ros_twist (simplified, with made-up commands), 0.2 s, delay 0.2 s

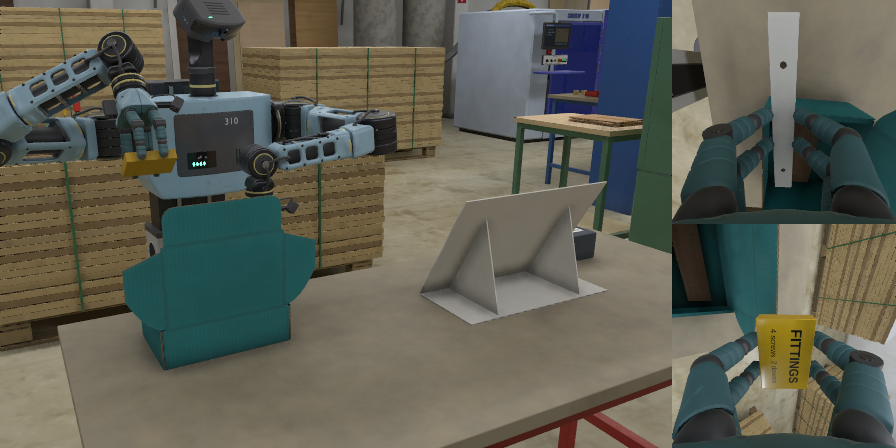R 418 -253 1186, 62 -3 -79, 79 0 62, 49, tips 19 -31 131, 19 34 131, -19 33 131, -19 -32 131. L 339 -4 926, 0 0 -100, 100 0 0, 19, tips 19 17 131, 19 -18 131, -19 -18 131, -19 17 131. Base. Camera 1499 -573 1388, -80 53 -28, 55 84 0

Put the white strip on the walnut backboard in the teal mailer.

right_twist: {linear: {x: -0.001, y: -0.002, z: 0.000}, angular: {x: 0.00, y: 0.00, z: 0.00}}
right_gripper: {position: 0.034}
right_thumb: {thumb_x: 0.000, thumb_y: 0.000, thumb_z: 0.000}
right_index: {index_x: 0.000, index_y: 0.000, index_z: 0.000}
right_middle: {middle_x: 0.000, middle_y: 0.000, middle_z: 0.000}
right_ring: {ring_x: 0.000, ring_y: 0.000, ring_z: 0.000}
left_twist: {linear: {x: 0.000, y: 0.000, z: 0.000}, angular: {x: 0.00, y: 0.00, z: 0.00}}
left_gripper: {position: 0.004}
left_thumb: {thumb_x: 0.000, thumb_y: 0.000, thumb_z: 0.000}
left_index: {index_x: 0.000, index_y: 0.000, index_z: 0.000}
left_middle: {middle_x: 0.000, middle_y: 0.000, middle_z: 0.000}
left_ring: {ring_x: 0.000, ring_y: 0.000, ring_z: 0.000}
cmd_vel: {linear: {x: -0.094, y: -0.173}, angular: {z: -0.14}}
